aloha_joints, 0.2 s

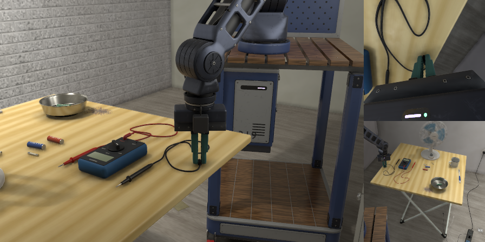R joints -13 60 -34 94 47 42 124, 896 -216 16, 0 0 -100, -21 98 0, 7. Camera 1673 -101 387, -92 -18 -34, -19 98 -1
[-0.233, 1.043, -0.599, 1.635, 0.819, 0.736, 2.159, 0.06]

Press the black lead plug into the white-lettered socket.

[-0.236, 1.035, -0.604, 1.638, 0.814, 0.742, 2.162, 0.00]
